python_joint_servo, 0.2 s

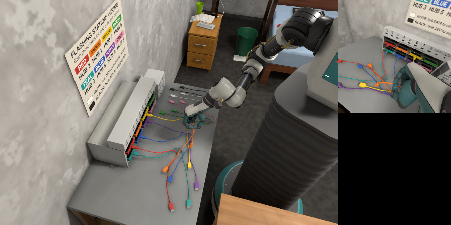R joints -29 27 127 -7 -63 82, 332 -345 908, 30 23 -93, 61 -79 0, 0, tips 17 41 105, 20 49 107, 7 45 63, -10 43 56, -22 42 51. Torso joints 438. Base. Camera 846 45 1768, -45 -47 -76, -72 69 0
arm.servo_j([-0.515, 0.478, 2.212, -0.115, -1.101, 1.431])
arm.gripper.move(0.000)
arm.move_thumb(0.017, 0.041, 0.105)
arm.move_index(0.020, 0.049, 0.107)
arm.move_middle(0.007, 0.045, 0.063)
arm.move_ring(-0.010, 0.043, 0.056)
arm.move_little(-0.022, 0.042, 0.051)
torso.move(0.438)
base.move(0.000, 0.000, 0.000)

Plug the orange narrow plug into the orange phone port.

arm.move_thumb(0.021, 0.058, 0.093)
arm.move_index(0.023, 0.032, 0.094)
arm.move_middle(0.007, 0.044, 0.063)
arm.move_little(-0.021, 0.042, 0.051)
